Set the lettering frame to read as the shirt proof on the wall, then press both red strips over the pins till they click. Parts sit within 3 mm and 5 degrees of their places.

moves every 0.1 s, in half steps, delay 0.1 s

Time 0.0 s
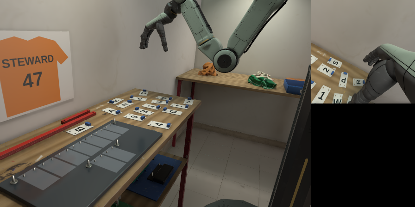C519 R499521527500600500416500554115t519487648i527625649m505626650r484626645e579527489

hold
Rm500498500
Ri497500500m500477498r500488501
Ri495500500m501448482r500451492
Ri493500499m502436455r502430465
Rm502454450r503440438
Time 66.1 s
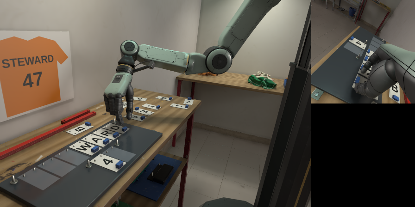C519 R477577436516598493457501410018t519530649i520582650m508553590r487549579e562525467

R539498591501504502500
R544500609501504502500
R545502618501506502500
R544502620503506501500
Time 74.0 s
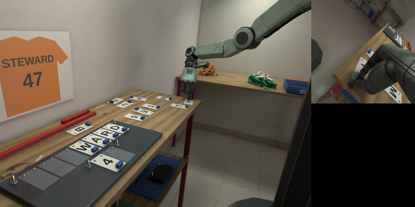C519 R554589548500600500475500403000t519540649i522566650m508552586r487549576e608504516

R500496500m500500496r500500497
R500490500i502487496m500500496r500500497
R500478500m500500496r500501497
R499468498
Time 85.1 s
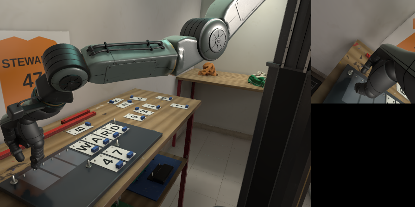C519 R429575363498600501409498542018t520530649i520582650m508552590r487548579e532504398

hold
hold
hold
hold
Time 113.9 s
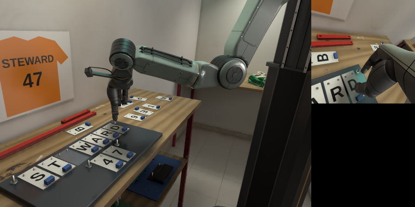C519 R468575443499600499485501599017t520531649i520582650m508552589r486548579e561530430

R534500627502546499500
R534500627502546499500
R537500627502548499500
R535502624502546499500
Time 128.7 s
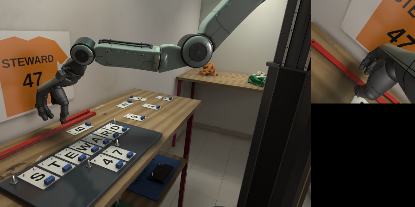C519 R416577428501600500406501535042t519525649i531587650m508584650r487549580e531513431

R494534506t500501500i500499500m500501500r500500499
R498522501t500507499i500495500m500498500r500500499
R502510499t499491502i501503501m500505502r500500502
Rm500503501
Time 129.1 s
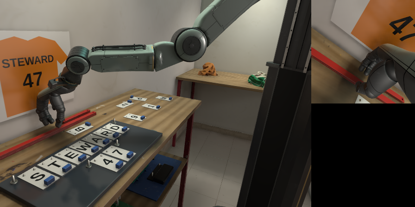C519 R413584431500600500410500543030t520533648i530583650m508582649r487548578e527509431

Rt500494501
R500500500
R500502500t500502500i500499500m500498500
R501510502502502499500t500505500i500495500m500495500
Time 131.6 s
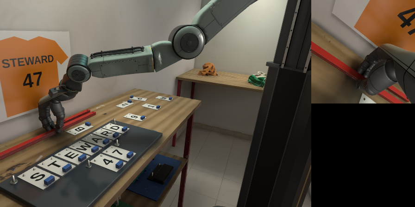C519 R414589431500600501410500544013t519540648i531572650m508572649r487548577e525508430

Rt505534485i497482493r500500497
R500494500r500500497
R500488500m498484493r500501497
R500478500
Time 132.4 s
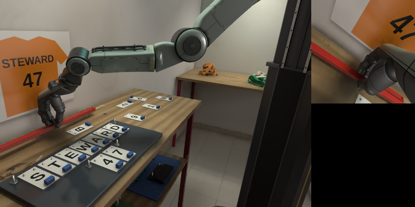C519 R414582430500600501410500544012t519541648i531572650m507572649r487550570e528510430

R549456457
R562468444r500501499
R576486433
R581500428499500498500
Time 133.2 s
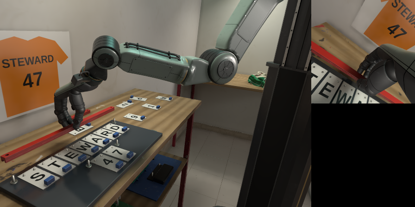C519 R440573408499600500410499544012t519541648i531572650m507572649r487551567e551525424

R506520494
R502512499
R500504500
hold
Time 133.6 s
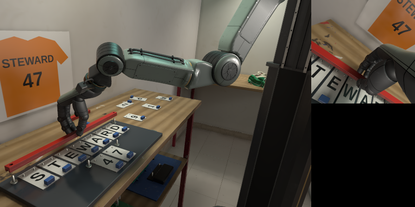C519 R442577406500600500410500543012t519541648i531572650m507572649r487551567e553526424

hold
Ri497481492r499498505
hold
Rr500498504
Rm500483492r501497503
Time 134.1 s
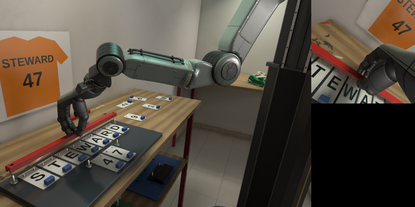C519 R442577406500600500410500543012t519541648i532571650m507572649r486550571e553526424

Rr501497502
Rr500497502
hold
hold
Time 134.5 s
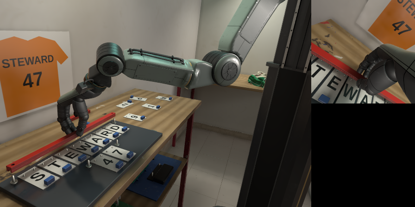C519 R442577406500600500410500543012t519541648i532571649m509572649r486546574e553526424

hold
R502502499503504501500
R502502499504506502500
R502502499504506502500
R502504499505504501500
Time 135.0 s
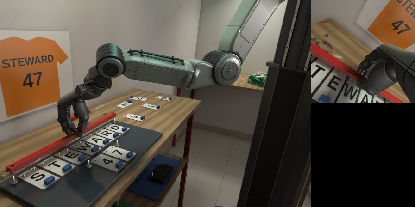C519 R442578405499600502411499546012t519541648i532571649m509572649r486545575e553526423

R500508500
R500510500
R500512500
R500512500
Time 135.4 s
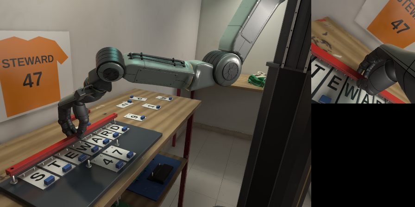C519 R443580405499600504412497547012t519541648i532571649m509572649r486545575e553526422

R500512500
R500514500
R500516500
R500514500
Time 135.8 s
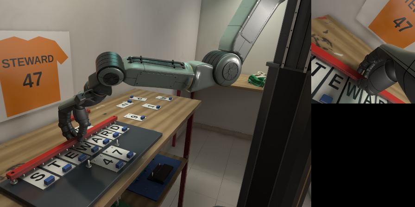C519 R443583405499600504412497547012t519541648i532571649m509572649r486545575e553526422

R502508499
hold
hold
R500500500500502500500
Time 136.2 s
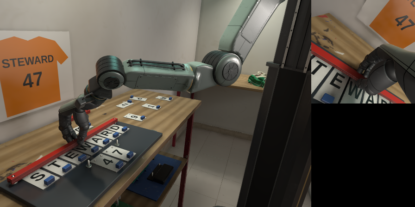C519 R443585405499600504412497547012t519541648i532571649m509572649r486545575e553526422

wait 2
R500502500t504526490i497486495m499487494r500498502
Rt501509497i499495498m500495498r500499501
R500500500t500499500i500501500m500501500r500501500
hold
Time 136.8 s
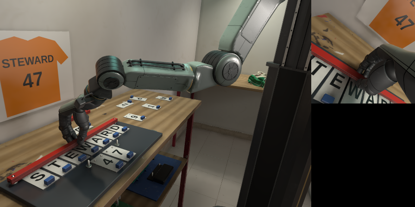C519 R443585405499600504412497547013t519540648i532572650m509573649r486544576e553525422

Ri500501500r500501499
Rt500500499m500501500
Rt500498500i500503500m500503500
hold
Rt500498500
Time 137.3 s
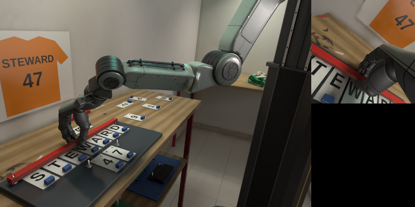C519 R443585405499600504412497547018t519538648i532574650m509576649r486546575e553525422

R500496500r500501502
R500490500t500499500i499501500m499500500r500502503
R500480500r500502504
R503474501500498500500t501499501
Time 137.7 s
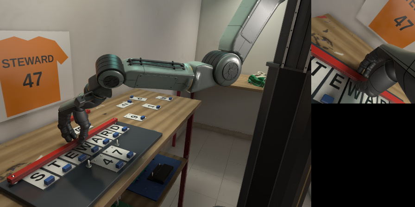C519 R443583405499600504412497547021t519536648i531576650m508577650r486547577e553526422

R508482498495494499500r500501502
R515494493492492498500
R519502493495494499500
R519504493
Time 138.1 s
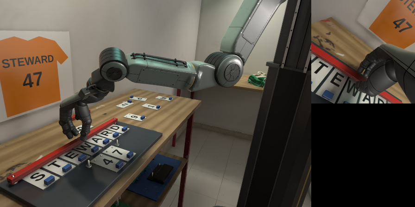C519 R445580404499600500410500543023t520535649i531577650m508577650r486548579e556527424

R512508493
R505512497
R500518500
R500522500
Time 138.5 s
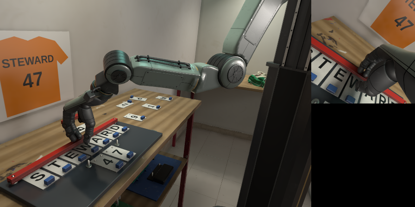C519 R447582403499600500410499543022t520535649i531576649m508577649r486548579e557528424

R502530499
R504536500m500502501
R504536500i500504502
R506538499m501503502
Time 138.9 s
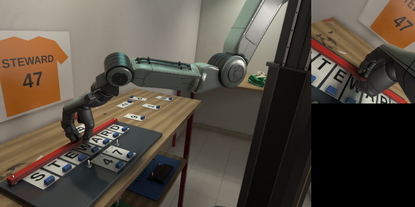C519 R446582403497600500410497543020t520535649i530573648m508574648r486548579e557527424

R506540499i501506503m501504503
R507538500i501507503m501505503
R507526500i501508503
R506514499i501509503m501506503
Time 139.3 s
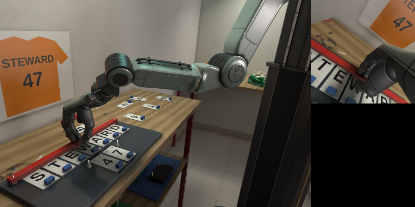C519 R446582403496600500410497543020t520535649i530573649m508574649r486548579e557528424

R504500500i501508503m501505503
R503486501i501508502m500505503
R500486500i501506501
Ri500498499m499499499
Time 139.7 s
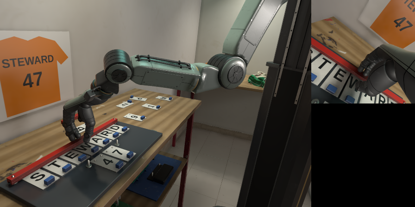C519 R447580403499600500410499543027t520535649i531582652m509580652r486548579e558528424

Ri500495499m500496498
Ri500495499
R499496503t500499500i500499499m500500499
R497482514t500495500i500504499m500504499
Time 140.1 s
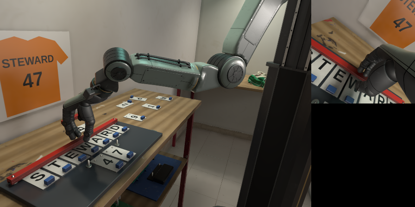C519 R447580403500600500410500543023t520535649i531577651m508577650r486548579e557528424

R491470528t500493500i500507500m500508500
R485476553t500494500m500506500
R479492578
R473500598500498500500
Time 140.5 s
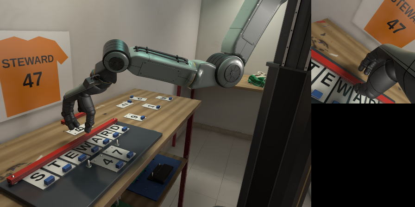C519 R445575412500600500410500543036t519528649i531584650m508584650r486548579e556528426

R468500610
R469500615
R469500615
R469500615
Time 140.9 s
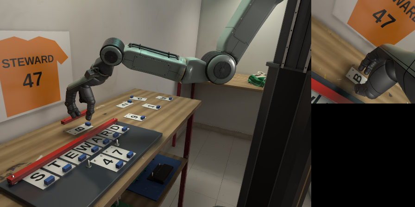C519 R437575439500600499409500542037t519528649i531584650m508585650r486548579e552526435

R469500612502498499500
R473508603
R476516589501500502500
R483528561
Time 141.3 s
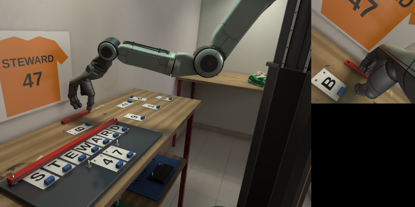C519 R431577460501600500409501541037t519528649i531584650m508585650r486548579e547524442

R491536536
R497532514
R501522502
R501512497
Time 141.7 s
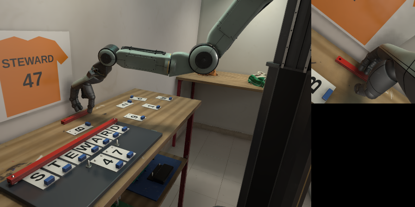C519 R429583467500600500409500541037t519528649i531584650m508585650r486548579e544522446

hold
hold
hold
R487502489
R475506482
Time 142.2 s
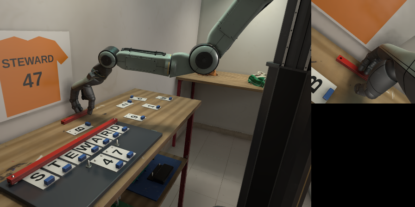C519 R429584467500600500409500542037t519528649i531584650m508585650r486548579e544522445

R482510485
R495514496
R502512499
R504508500i500501500
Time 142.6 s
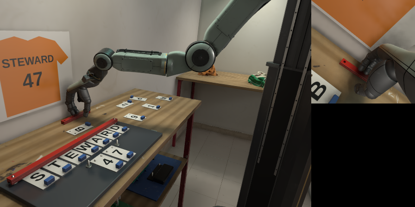C519 R426586464500600500409500542037t519528649i531583650m508585650r486548579e540520445

R510508497
R513508494i499501500
R519508493
R524508490i499499499
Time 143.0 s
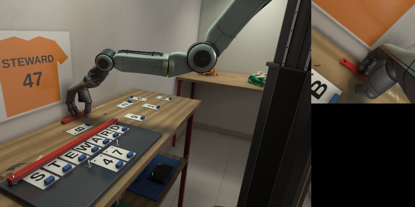C519 R427586463499600500409499542039t519528649i531586650m508585650r486548579e542521444

R524508490i500498499
R518506491i500497499
R510500494
R504496500
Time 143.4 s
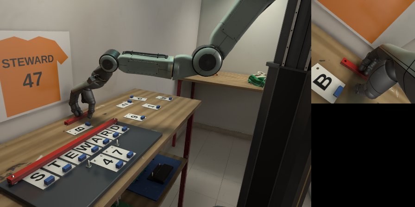C519 R431586462499600500409499542038t519528649i531585649m508585650r486548579e546523443

R496490509i500500501
R490486515
R488490519
R488498519
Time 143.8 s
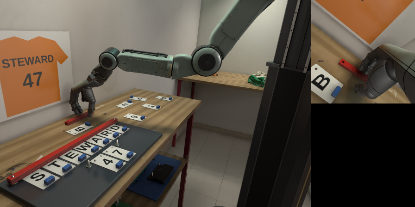C519 R430585463500600500409500542038t519528649i530585650m508585650r486548579e545523444

R486498520
R490500518
R495500510
hold
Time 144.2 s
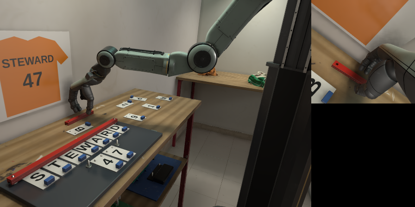C519 R428584467500600500409500542038t519528649i530585650m508585650r486548579e542521446

R500498500
hold
R500502500t500502500i500497500m500498500
R500510500t500505500i500495500m500495500
